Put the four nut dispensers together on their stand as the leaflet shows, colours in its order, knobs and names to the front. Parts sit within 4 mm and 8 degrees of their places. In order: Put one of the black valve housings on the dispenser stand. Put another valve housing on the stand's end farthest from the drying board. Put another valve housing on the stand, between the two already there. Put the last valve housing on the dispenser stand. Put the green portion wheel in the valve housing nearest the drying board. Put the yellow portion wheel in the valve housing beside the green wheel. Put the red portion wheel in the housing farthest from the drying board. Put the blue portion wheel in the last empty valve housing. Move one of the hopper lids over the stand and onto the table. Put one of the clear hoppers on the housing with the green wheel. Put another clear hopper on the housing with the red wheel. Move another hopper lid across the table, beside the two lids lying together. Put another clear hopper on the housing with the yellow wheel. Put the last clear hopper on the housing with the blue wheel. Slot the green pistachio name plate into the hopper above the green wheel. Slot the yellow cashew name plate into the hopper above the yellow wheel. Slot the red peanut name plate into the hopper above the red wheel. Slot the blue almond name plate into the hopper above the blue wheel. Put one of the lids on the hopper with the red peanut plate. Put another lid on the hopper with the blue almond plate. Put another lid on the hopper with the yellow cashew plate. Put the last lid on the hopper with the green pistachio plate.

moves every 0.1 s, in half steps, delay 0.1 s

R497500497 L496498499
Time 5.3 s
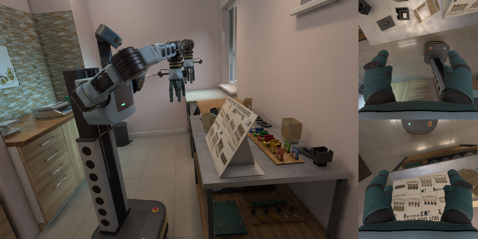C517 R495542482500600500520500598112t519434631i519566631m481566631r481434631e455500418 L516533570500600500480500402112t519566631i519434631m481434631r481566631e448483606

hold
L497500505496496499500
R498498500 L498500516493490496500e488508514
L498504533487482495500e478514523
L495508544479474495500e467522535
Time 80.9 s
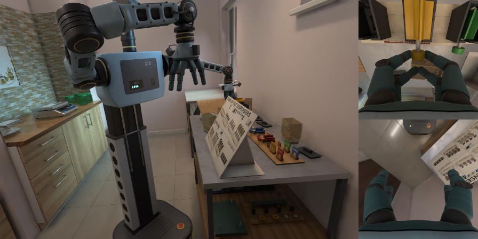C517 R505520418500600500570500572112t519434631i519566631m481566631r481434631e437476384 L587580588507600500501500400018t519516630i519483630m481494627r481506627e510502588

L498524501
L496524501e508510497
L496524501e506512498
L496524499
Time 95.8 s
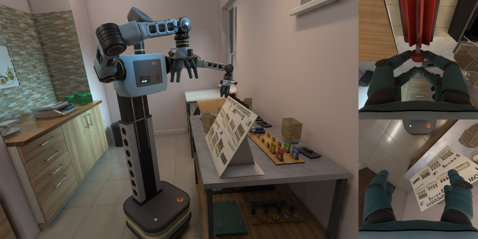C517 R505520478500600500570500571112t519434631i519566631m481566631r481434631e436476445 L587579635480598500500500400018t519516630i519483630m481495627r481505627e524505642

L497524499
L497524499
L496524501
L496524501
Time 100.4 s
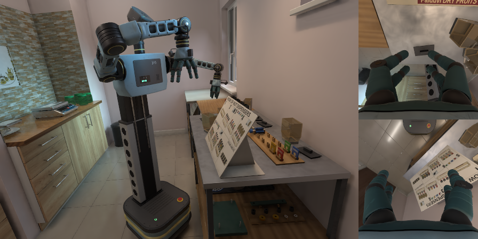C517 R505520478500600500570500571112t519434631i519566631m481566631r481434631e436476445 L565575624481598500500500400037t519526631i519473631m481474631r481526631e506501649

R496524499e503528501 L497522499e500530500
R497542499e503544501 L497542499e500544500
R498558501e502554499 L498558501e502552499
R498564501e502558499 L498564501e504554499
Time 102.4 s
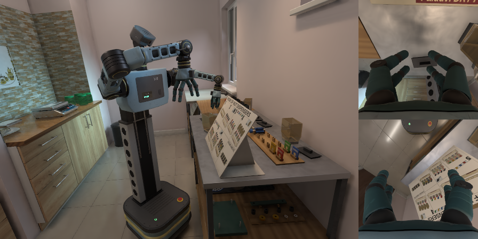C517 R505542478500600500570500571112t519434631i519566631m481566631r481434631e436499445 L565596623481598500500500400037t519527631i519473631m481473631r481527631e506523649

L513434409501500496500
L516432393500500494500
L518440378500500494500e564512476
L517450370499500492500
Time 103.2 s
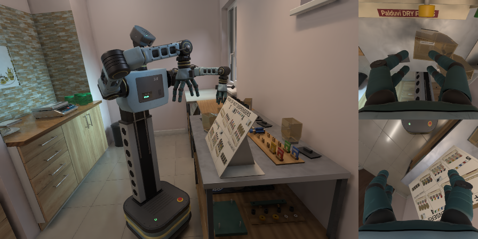C517 R505542478500600500570500571112t519434631i519566631m481566631r481434631e436499445 L571580588488599501500501400038t519527631i519473631m481473631r481527631e524525642

L518512361497500492500
L521520362497500492500
L528526364499500490500
L533532366499500490500
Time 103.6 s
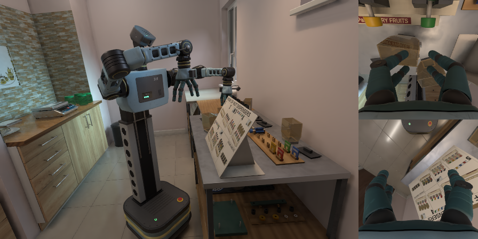C517 R505542478500600500570500571112t519434631i519566631m481566631r481434631e436499445 L575581565491600501500501400038t519527631i519473631m481473631r481527631e539527630

L541540372499498490500e567520393
L550548380499498490500e556522390
L560558391e547520389
L568566401497500492500i500499500
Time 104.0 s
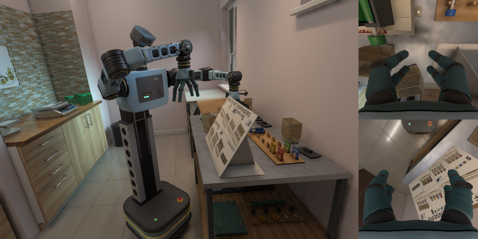C517 R505542478500600500570500571112t519434631i519566631m481566631r481434631e436498445 L581587544495600501500501400038t519527631i519473631m481473631r481527631e550531613

L571568417497500492500
L569564430
L557552449499500492500
L540538467
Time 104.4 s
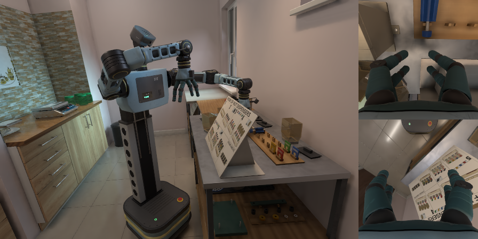C517 R505542478500600500570500571112t519434631i519566631m481566631r481434631e436499445 L593598529498600500501500400038t519527631i519473631m481473631r481527631e556535595

L522522484
hold
hold
hold
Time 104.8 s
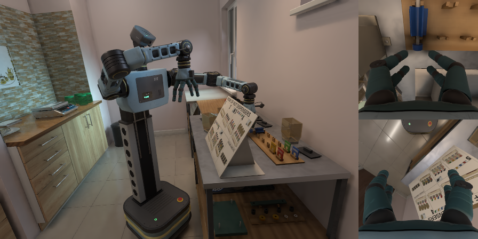C517 R505542478500600500570500571112t519434631i519566631m481566631r481434631e436498445 L598603524500600500501500400038t519527631i519473631m481473631r481527631e556537588

hold
hold
L496510501
L496522501
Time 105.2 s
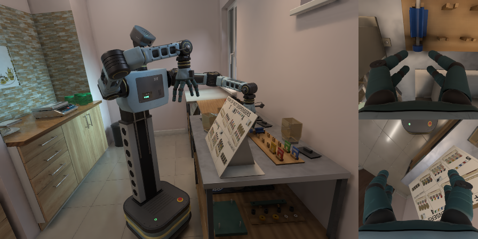C517 R505542478500600500570500571112t519434631i519566631m481566631r481434631e436499445 L598603524500600500501500400038t519527631i519473631m481473631r481527631e556537588

L497540503498500501500
L497550503
L497548503
L496538501500500500500
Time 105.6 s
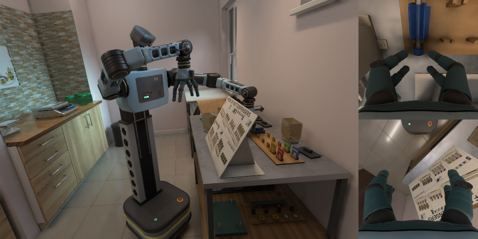C517 R505542478500600500570500571112t519434631i519566631m481566631r481434631e436499445 L598610524500600499501499400038t519527631i519473631m481473631r481527631e556539587

L498522501
hold
hold
Lt500494500i500505500m500506500r500494500
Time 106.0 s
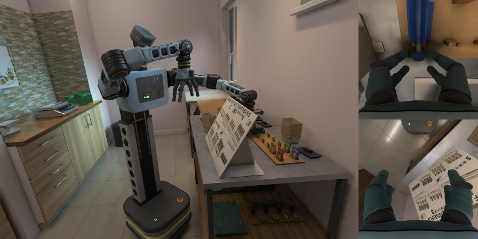C517 R505542478500600500570500571112t519434631i519566631m481566631r481434631e436499445 L598614525500600500501500400038t519527631i519473631m481473631r481527631e556541586

Lt500488500i500511500m500512500r500488500
Lt500488500i500511500m500512500
L496498499t500497499i500504499m500504499r500496499
Lt500490496i500516494m500515494r500485494
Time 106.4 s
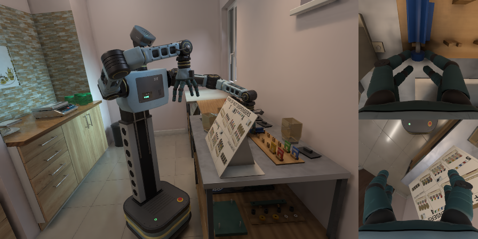C517 R505542478500600500570500571112t519434631i519566631m481566631r481434631e436499445 L598614525500600500501500400022t519518632i519480631m481483631r481517631e556541586

Lt500482491i500528486m500526486r500474486
Lt500477489i500534482m500531482r500469482
Li500533482m500522487r500478487
Lt500478490i500534482
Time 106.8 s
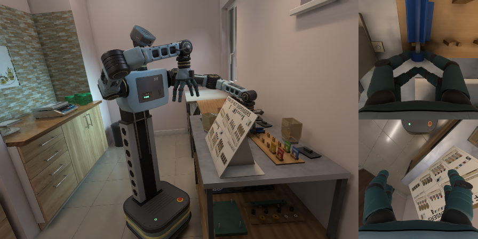C517 R505542478500600500570500571112t519434631i519566631m481566631r481434631e436499445 L598614525500600500501500400017t519516630i519482630m481495626r481505626e556541586

Li500533482
Lt500479490m500519488
Lt500479491i500532483m500519489r500481489
hold
Lt500480491i500531484m500518490r500482490
hold
Lt500481492i500529486m500516491r500484491
Lt500482492i500528486m500515491r500485491
Lt500483493i500528487m500514492r500486492
Li500527487
L498492501t500484494i500527488m500513493r500487493
L498482501i500526488
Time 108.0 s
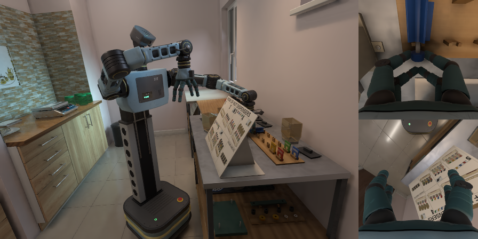C517 R505542478500600500570500571112t519434631i519566631m481566631r481434631e436499445 L598614525500600500501500400017t519516630i519482630m481495627r481505627e556541586

L497462503
L496438506r500488493
L493414517t500484494i500525489m500512494
L489394537
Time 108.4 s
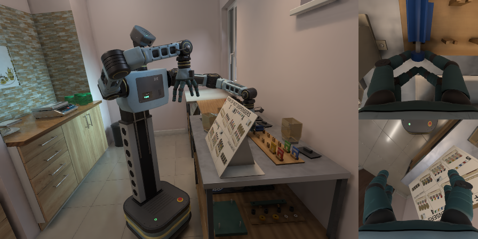C517 R505542478500600500570500571112t519434631i519566631m481566631r481434631e436499445 L598609525500600499501499400018t519516630i519482630m481494627r481505627e556539588

L486384553t500485494i500524489m500511494r500489494
L483380567
L483384575i500523490r500490495
L482388584t500486495m500510495
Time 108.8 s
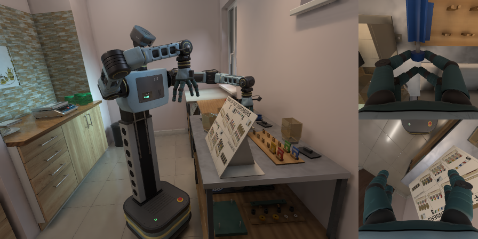C517 R505542478500600500570500571112t519434631i519566631m481566631r481434631e436499445 L597592532500600499501499400018t519516630i519482630m481494627r481505627e555533598

L481400593
L481414606
L481432618
L481452629503500501500
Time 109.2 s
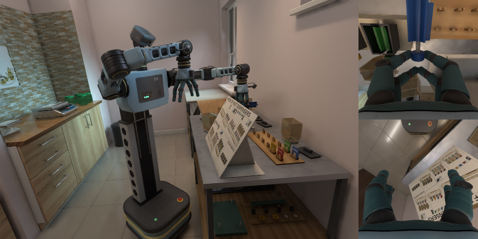C517 R505542478500600500570500571112t519434631i519566631m481566631r481434631e436499445 L594575547501600499501499400018t519516630i519482630m481494627r481506627e551529611

L481472635t500487495i500522491m500509495r500491495
L481492637
L482504639i500521491r500492496
L484514639
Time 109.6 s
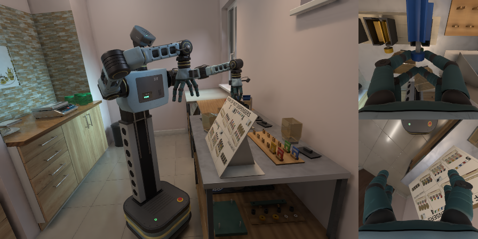C517 R505542478500600500570500571112t519434631i519566631m481566631r481434631e436499445 L592569568501600499501499400018t519516630i519482630m481494627r481506627e542527626

L483518637e426498569
L483520637502500499500e424502562
L484520632
L482520622
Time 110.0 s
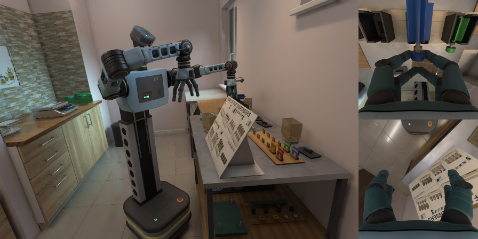C517 R505542478500600500570500571112t519434631i519566631m481566631r481434631e436499445 L590572591500600499501499400018t519516630i519482630m481494627r481506627e529526638

L486516602
L488512576
L493508547
hold
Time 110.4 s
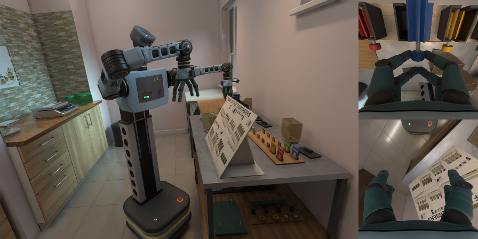C517 R505542478500600500570500571112t519434631i519566631m481566631r481434631e436499445 L588575609501600500500500400018t519516630i519482630m481494627r481506627e519526644

hold
hold
L496498501
hold
L496500501499500498500
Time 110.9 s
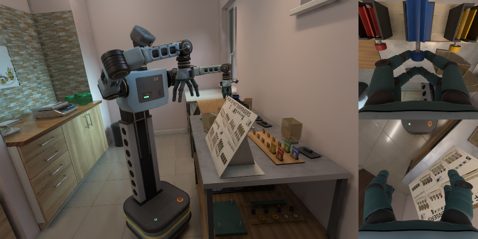C517 R505542478500600500570500571112t519434631i519566631m481566631r481434631e436499445 L587576612500600500501500400018t519516630i519482630m481494627r481506627e518526645

L496506501500500494500
L496514499501500489500
L496520499501500489500
L496522499
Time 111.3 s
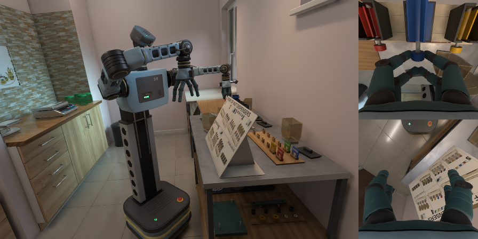C517 R505542478500600500570500571112t519434631i519566631m481566631r481434631e436499445 L587578612504600500501500400018t519516630i519482630m481494627r481506627e517526646

L496522501
L497524499
L497524499
L497524499e501508502
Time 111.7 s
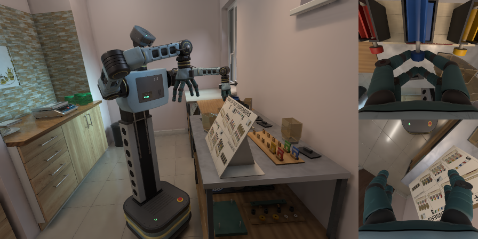C517 R505542478500600500570500571112t519434631i519566631m481566631r481434631e436499445 L587582612506600500501500400018t519516630i519482630m481494627r481506627e515526646

L496524499
L498522501
L498522501
L498520501
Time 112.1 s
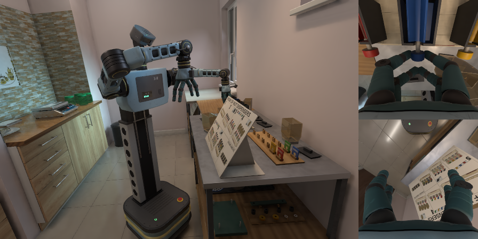C517 R505542478500600500570500571112t519434631i519566631m481566631r481434631e436498445 L587586612506600500501500400018t519516630i519482630m481494627r481506627e516527646

L496514499
hold
hold
hold
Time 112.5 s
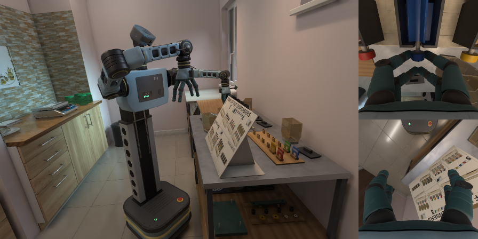C517 R505542478500600500570500571112t519434631i519566631m481566631r481434631e436498445 L587589612506600500501500400018t519516630i519482630m481494627r481506627e516527646

hold
Lt500493498i500511496m500504498r500496498
Lt500499500i500499500m500499500r500499500
Lt500502500i500498500m500498500r500502500
Lt500504500i500496500m500496500r500504500
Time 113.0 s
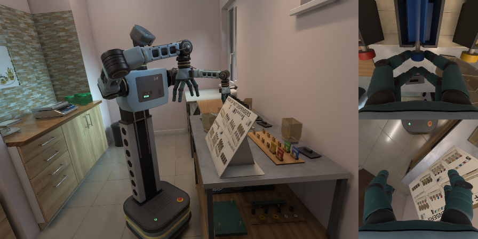C517 R505542478500600500570500571112t519434631i519566631m481566631r481434631e436498445 L587589612506600500501500400021t519517631i519480631m481493627r481506627e516527646

L498498501t500510500i500492500m500488502r500513502
Lt500510500i500491500m500485503r500515503
Lt500506500i500496500m500486503r500514503
Lm500490502r500510502
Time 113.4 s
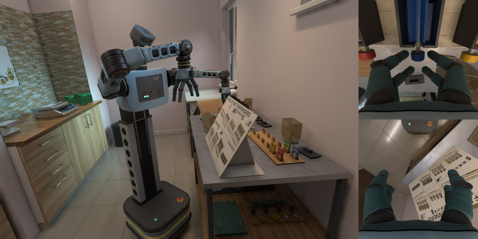C517 R505542478500600500570500571112t519434631i519566631m481566631r481434631e436498445 L587589612506600500501500400038t519526631i519473631m481482629r481518629e516527646

Lr500506501
Lr500504501
hold
Lm500499500
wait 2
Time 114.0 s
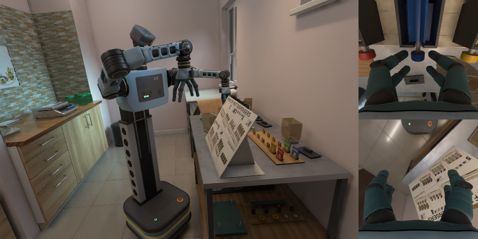C517 R505542478500600500570500571112t519434631i519566631m481566631r481434631e436498445 L587589612506600500501500400038t519527631i519473631m481474631r481526631e516527646

L497488499
L497476499
L497452499
L496434501
L498418501
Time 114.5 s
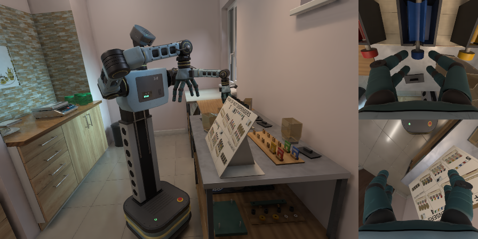C517 R505542478500600500570500571112t519434631i519566631m481566631r481434631e436498445 L587586612506600500501500400038t519527631i519473631m481474631r481526631e515526646

L498416501e504504499
L497432499
L497452499
L497474499
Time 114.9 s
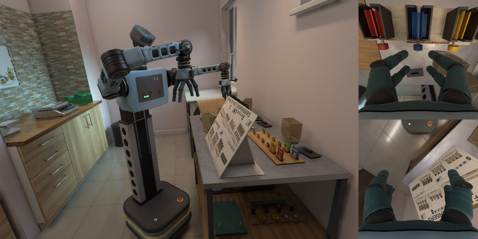C517 R505542478500600500570500571112t519434631i519566631m481566631r481434631e436498445 L587573612506600500501500400038t519527631i519473631m481474631r481526631e516526646

hold
hold
hold
L496498501
hold
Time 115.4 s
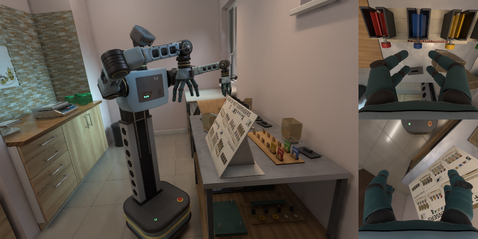C517 R505542478500600500570500571112t519434631i519566631m481566631r481434631e436498445 L587570611506600500501500400038t519527631i519473631m481474631r481526631e516526646

B498502496
B492509485
B484518469
B477527453
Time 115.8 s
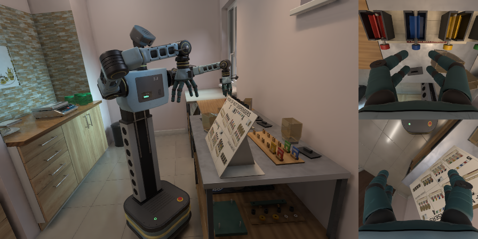C517 R503543478500600500572500569112t519434631i519566631m481566631r481434631e435498447 L589570609506600501498501400038t519527631i519473631m481474631r481526631e518526647

B471534441
B467540432
B465542428
B466541429
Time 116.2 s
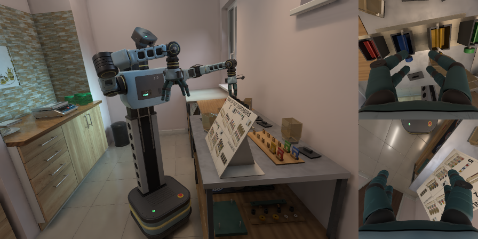C517 R490542488500600500583500555112t519434631i519566631m481566631r481434631e419498466 L598570602506600499480500402038t519527631i519473631m481474631r481526631e533526650

B469538435
B473533444
B478525457
B486516472
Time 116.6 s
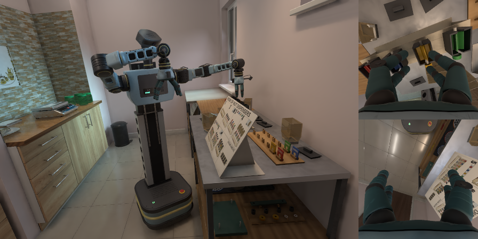C517 R480542499500600500592500540112t519434631i519566631m481566631r481434631e405498491 L607570591505600498463500407038t519527631i519473631m481474631r481526631e553526649

hold
hold
hold
hold
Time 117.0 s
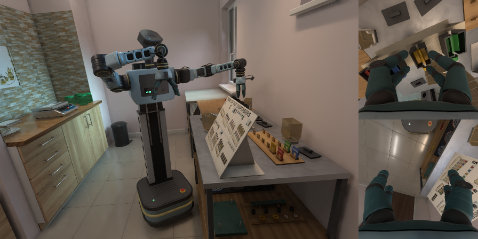C517 R478542500500600500593500537112t519434631i519566631m481566631r481434631e402499498 L608570588506600498460500408038t519527631i519473631m481474631r481526631e558526649

hold
hold
hold
hold
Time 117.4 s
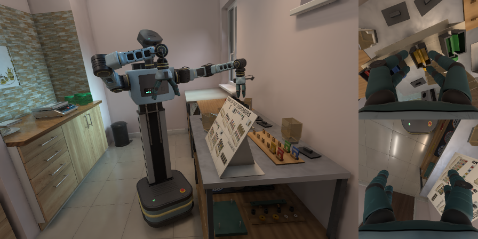C517 R479542501500600500593500537112t519434631i519566631m481566631r481434631e403498498 L608570589505600498460500408038t519527631i519473631m481474631r481526631e557526649

L497498500r500499500
L506498503500494500500t500497500i500504500m500504500r500495499
L517500506500484500500t500489497i500516496m500516496r500483495
L534506510500466500500t500497499i500505499m500505499r500494498
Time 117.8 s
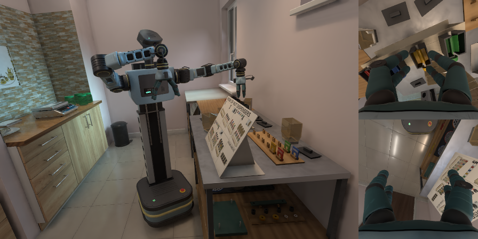C517 R478542500500600500593500537112t519434631i519566631m481566631r481434631e402498498 L609570589505600498461500408035t519526631i519475631m481476631r481524631e557526649

L548514510500450500500t500488497i500517495m500517495r500483495
L558522512501436501500t500503502i500495502m500494502r500507502
L559528513501426501500
L556534513501420501500r500511503
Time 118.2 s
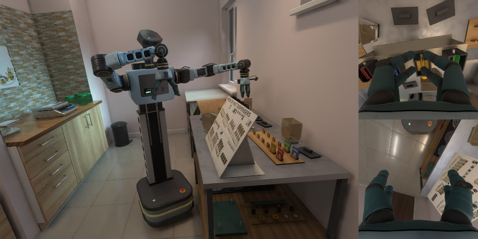C517 R478542500500600500593500537112t519434631i519566631m481566631r481434631e402498498 L617572590504600500488500401018t519519630i519484629m481485629r481514629e560526645

L552538512500418500500
L548542510500416500500
L544544509500416500500e522510468
L539548507500416500500
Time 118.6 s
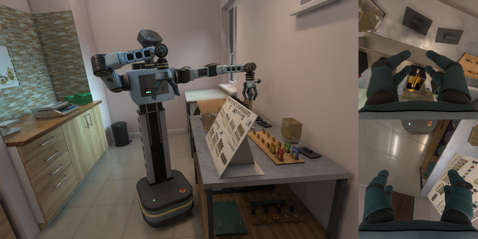C517 R478542500500600500593500537112t519434631i519566631m481566631r481434631e402498498 L626579592502600502534501406029t519523631i519478631m481478631r481523631e564525640

L538550506499416499500
L535554506499416499500
L535556506497418500500
L537560504497418500500
